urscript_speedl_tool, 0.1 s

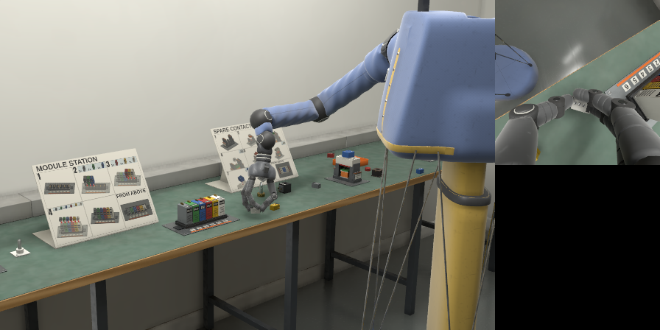R 49 807 2445, -11 92 -38, -99 -15 -8, 12, tips 0 -18 174, 15 2 170, -15 31 179. Base. Camera 853, 0 25 97, 100 -1 0

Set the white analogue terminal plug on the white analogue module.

speedl(in_tool([0.043, 0.014, -0.095, 0.00, 0.00, 0.00]), a=5)
rq_move(250)
set_thumb([0.000, -0.055, 0.024])
set_index([0.000, 0.015, 0.001])
set_middle([0.000, 0.048, 0.020])
set_base([0.000, 0.000, 0.00])
